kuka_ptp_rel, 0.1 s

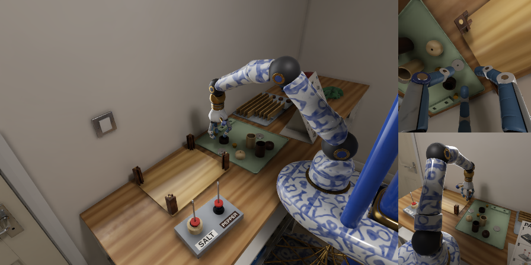R joints -26 35 -25 89 17 60 -31, 560 71 155, -1 0 -100, 89 45 -1, 44, tips 0 -30 147, 26 15 147, -26 15 147. Torso joints 573. Base. Camera -47 794 812, 59 -58 -56, -72 -69 -6

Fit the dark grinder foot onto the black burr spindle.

PTP_REL {A1 2.50, A2 2.44, A3 -0.36, A4 -2.11, A5 1.28, A6 0.18, A7 1.13}
GRIP(44.9)
